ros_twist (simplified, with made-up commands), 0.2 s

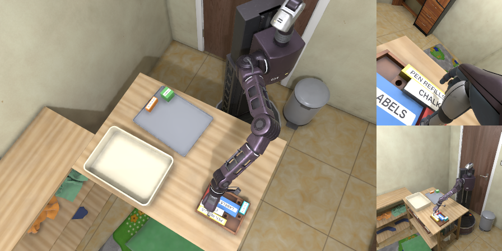R 520 -537 883, 1 -1 -100, 59 -81 1, 48, tips 13 -3 104, 12 79 104, 5 36 62, -9 34 55, -18 33 50. Base. Camera 624 -607 2148, -37 9 -92, 40 92 -7

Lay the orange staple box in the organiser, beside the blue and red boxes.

twist: {linear: {x: -0.170, y: -0.015, z: 0.008}, angular: {x: -0.22, y: -0.28, z: -0.44}}
gripper: {position: 0.032}
thumb: {thumb_x: 0.001, thumb_y: 0.042, thumb_z: -0.046}
index: {index_x: 0.001, index_y: -0.029, index_z: -0.030}
middle: {middle_x: 0.000, middle_y: 0.000, middle_z: 0.000}
ring: {ring_x: 0.000, ring_y: 0.000, ring_z: 0.000}
little: {little_x: 0.000, little_y: 0.000, little_z: 0.000}
cmd_vel: {linear: {x: 0.000, y: 0.000}, angular: {z: 0.00}}
